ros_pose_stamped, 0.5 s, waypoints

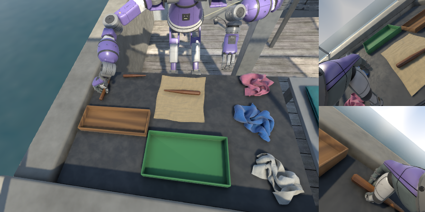R 552 -529 819, 0 0 -100, -8 -100 0, 25, tips 15 25 124, 21 65 126, 4 65 126, -13 66 122. L 480 190 982, 0 0 -100, -100 8 0, 80, tips 15 1 125, 21 -95 126, 4 -94 125, -12 -95 121. Base. Camera 1169 -38 1647, -52 -12 -85, -7 99 -11
right_pose: {position: {x: 0.5516, y: -0.5293, z: 0.8185}, orientation: {x: -0.999, y: 0.039, z: 0.002, w: 0.000}}
right_gripper: {position: 0.0247}
right_thumb: {thumb_x: 0.0153, thumb_y: 0.0254, thumb_z: 0.1244}
right_index: {index_x: 0.0209, index_y: 0.0651, index_z: 0.1256}
right_middle: {middle_x: 0.0045, middle_y: 0.0650, middle_z: 0.1258}
right_ring: {ring_x: -0.0127, ring_y: 0.0656, ring_z: 0.1219}
left_pose: {position: {x: 0.4801, y: 0.1902, z: 0.9823}, orientation: {x: 0.678, y: -0.735, z: 0.001, w: 0.000}}
left_gripper: {position: 0.0801}
left_thumb: {thumb_x: 0.0152, thumb_y: 0.0008, thumb_z: 0.1248}
left_index: {index_x: 0.0210, index_y: -0.0946, index_z: 0.1258}
left_middle: {middle_x: 0.0042, middle_y: -0.0940, middle_z: 0.1252}
left_ring: {ring_x: -0.0122, ring_y: -0.0953, ring_z: 0.1215}
base: {forward: 0.0000, left: 0.0000, turn_left: 0.000}

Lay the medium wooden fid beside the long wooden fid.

right_pose: {position: {x: 0.5516, y: -0.5293, z: 0.8185}, orientation: {x: -0.999, y: 0.035, z: 0.002, w: 0.000}}
right_gripper: {position: 0.0044}
right_thumb: {thumb_x: 0.0153, thumb_y: 0.0366, thumb_z: 0.1218}
right_index: {index_x: 0.0209, index_y: 0.0561, index_z: 0.1241}
right_middle: {middle_x: 0.0045, middle_y: 0.0588, middle_z: 0.1244}
right_ring: {ring_x: -0.0127, ring_y: 0.0561, ring_z: 0.1220}
left_gripper: {position: 0.0806}
left_thumb: {thumb_x: 0.0153, thumb_y: 0.0012, thumb_z: 0.1248}
left_index: {index_x: 0.0209, index_y: -0.0948, index_z: 0.1257}
left_middle: {middle_x: 0.0042, middle_y: -0.0946, middle_z: 0.1252}
left_ring: {ring_x: -0.0122, ring_y: -0.0960, ring_z: 0.1215}
